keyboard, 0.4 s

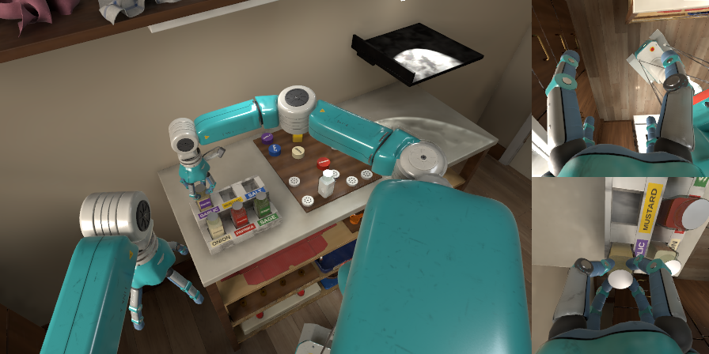R -230 757 628, 0 100 1, -21 1 -98, 27, tips 0 -19 123, 20 0 122, 0 21 122, -21 0 122. L -214 571 255, 0 100 0, 36 0 93, 126, tips 0 73 123, 73 0 123, 0 -73 123, -73 0 123. Base. Camera 1659, -4 75 66, 100 5 0

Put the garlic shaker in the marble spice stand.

R> f1 s1 z7 thumb 0 -26 14 index 35 0 21 middle -1 35 20 ring -34 0 21
